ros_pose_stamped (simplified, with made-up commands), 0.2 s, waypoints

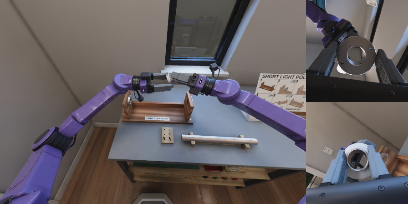R 554 -98 337, 50 87 0, 61 -35 -71, 40. L 551 -65 316, 3 -100 4, 100 3 4, 71. Base. Head 0 45. Camera 132 0 604, 71 0 -71, 0 -100 0
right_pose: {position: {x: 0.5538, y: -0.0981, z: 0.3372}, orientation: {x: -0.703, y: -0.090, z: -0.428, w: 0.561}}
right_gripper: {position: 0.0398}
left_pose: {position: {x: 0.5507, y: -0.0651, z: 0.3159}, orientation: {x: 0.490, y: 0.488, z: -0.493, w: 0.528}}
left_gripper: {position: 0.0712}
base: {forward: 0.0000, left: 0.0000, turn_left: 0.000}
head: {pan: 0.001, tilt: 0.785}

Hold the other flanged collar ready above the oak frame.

right_pose: {position: {x: 0.5528, y: -0.0973, z: 0.3382}, orientation: {x: -0.701, y: -0.092, z: -0.431, w: 0.561}}
right_gripper: {position: 0.0638}
left_pose: {position: {x: 0.5506, y: -0.0651, z: 0.3161}, orientation: {x: 0.490, y: 0.488, z: -0.493, w: 0.528}}
left_gripper: {position: 0.0612}
base: {forward: 0.0002, left: 0.0000, turn_left: 0.000}
